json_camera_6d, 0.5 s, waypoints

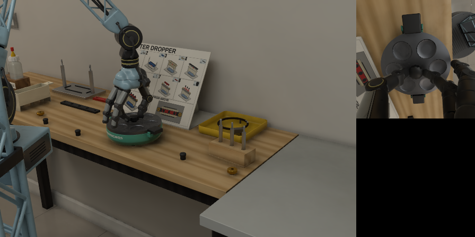R -158 -15 1566, 3 93 36, -80 24 -55, 31, tips 0 -28 175, 30 94 176, 0 26 178, -30 95 176. Camera 636, -3 -93 -36
{"arm": {"position": [-0.158, -0.015, 1.566], "rotation": [0.600, 0.277, -0.751, -0.800, 0.239, -0.551], "gripper": 0.031, "thumb": [0.000, -0.028, 0.175], "index": [0.030, 0.094, 0.176], "middle": [0.000, 0.026, 0.178], "ring": [-0.030, 0.095, 0.176]}}

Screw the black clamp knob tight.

{"arm": {"position": [-0.157, -0.016, 1.566], "rotation": [0.807, 0.195, -0.557, -0.590, 0.308, -0.747], "gripper": 0.042, "thumb": [0.000, -0.035, 0.176], "index": [0.030, 0.105, 0.171], "middle": [0.000, 0.033, 0.177], "ring": [-0.030, 0.105, 0.171]}}
